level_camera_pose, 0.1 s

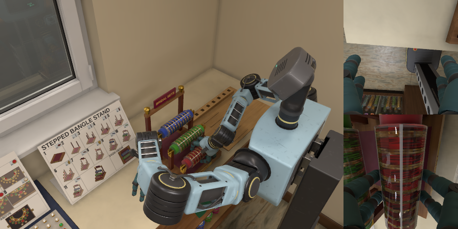R 128 1057 924, -36 86 35, 62 50 -60, 53, tips 19 -34 130, 19 35 131, -19 35 131, -19 -34 131. L -77 919 655, 0 100 0, 64 0 77, 112, tips 19 66 131, 19 -66 131, -19 -66 131, -19 66 131. Base. Camera 1174, 0 66 75, 100 0 0
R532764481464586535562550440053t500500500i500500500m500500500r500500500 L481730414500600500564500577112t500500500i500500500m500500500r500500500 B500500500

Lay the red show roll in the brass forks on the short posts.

R532767481464586535562550440038t500523494i500463488m500464488r500535488
